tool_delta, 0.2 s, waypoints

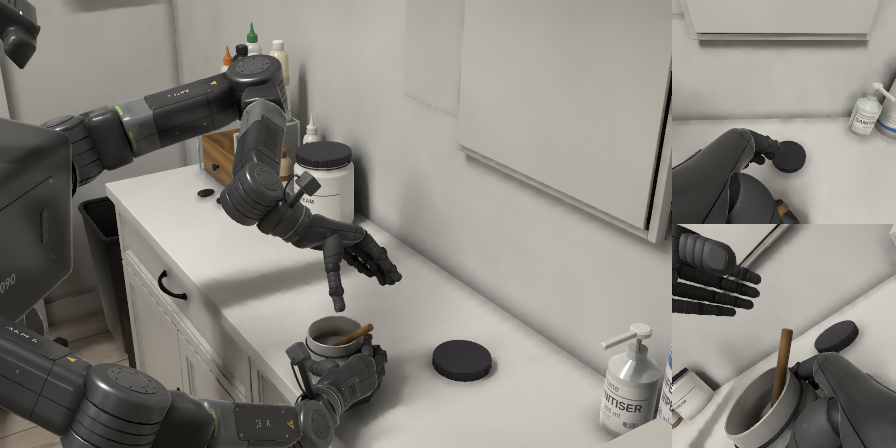R -3 763 1125, -24 21 95, 96 -9 26, 96, tips 13 -13 122, 23 100 126, 4 98 126, -13 97 122, -28 104 102. L 40 625 1081, 42 81 -42, -70 0 -71, 96, tips 15 12 123, 21 -106 124, 4 -106 125, -13 -106 122, -27 -103 103. Camera 811, 0 43 90, 100 1 0

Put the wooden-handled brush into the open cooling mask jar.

R500500500499500498499t500499500i500501500m500501500r500501500l500501499 L494500499501494497500t500500500i500500500m500500500r500500500l500498499
